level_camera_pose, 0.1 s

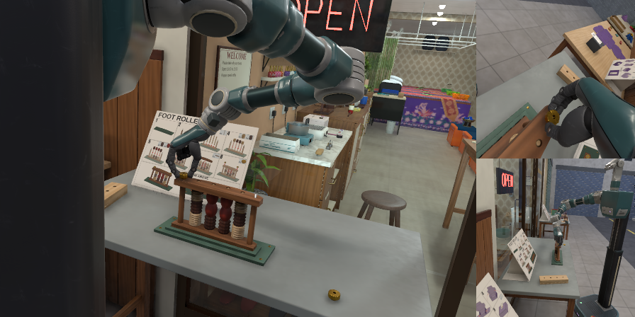R -119 327 930, 3 100 -1, -100 3 7, 18, tips 15 30 124, 23 63 125, 7 64 126, -10 43 56, -22 42 51. Base. Camera 504, 3 28 96, 100 -9 0
R470582482503600499400503507018t500500500i500500500m500500500r500500500l500500500 B500500500

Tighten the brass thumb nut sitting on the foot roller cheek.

R470582482502600498409503542004t502513496i499494498m500491497
